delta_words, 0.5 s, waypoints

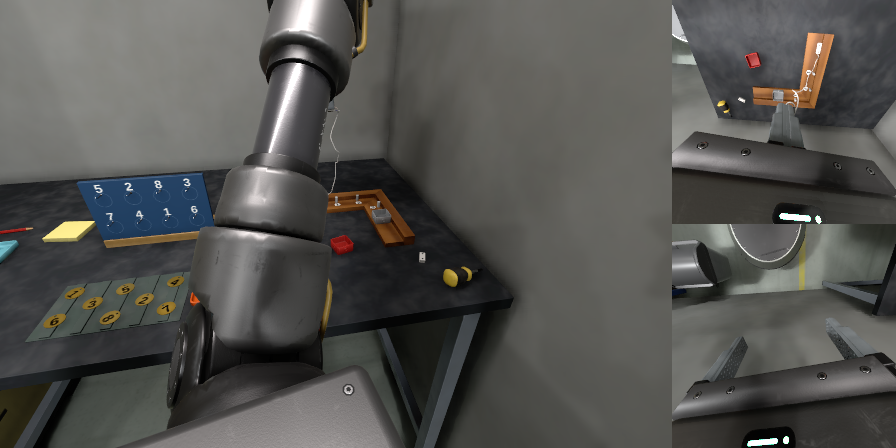R 302 132 60, 0 100 0, -35 0 94, 110. L -14 127 682, 14 99 -2, -2 2 100, 0. Camera 419, 0 53 85, 100 0 0

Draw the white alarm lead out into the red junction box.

R right 0 L right 0
